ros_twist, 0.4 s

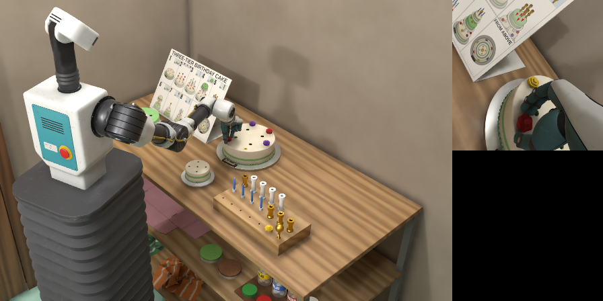R 680 -158 98, 0 2 -100, 99 17 0, 35, tips 15 21 125, 24 71 126, 6 71 125, -10 41 58, -22 41 52. Base. Camera -1124 -1124 1443, 72 39 -57, 48 -88 0

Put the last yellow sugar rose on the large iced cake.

twist: {linear: {x: 0.000, y: -0.001, z: 0.028}, angular: {x: 0.00, y: 0.00, z: 0.00}}
gripper: {position: 0.032}
thumb: {thumb_x: 0.000, thumb_y: 0.009, thumb_z: 0.000}
index: {index_x: 0.000, index_y: -0.007, index_z: 0.000}
middle: {middle_x: 0.000, middle_y: -0.007, middle_z: 0.000}
ring: {ring_x: 0.000, ring_y: -0.002, ring_z: 0.013}
little: {little_x: 0.001, little_y: -0.003, little_z: 0.009}
cmd_vel: {linear: {x: 0.000, y: 0.000}, angular: {z: 0.000}}
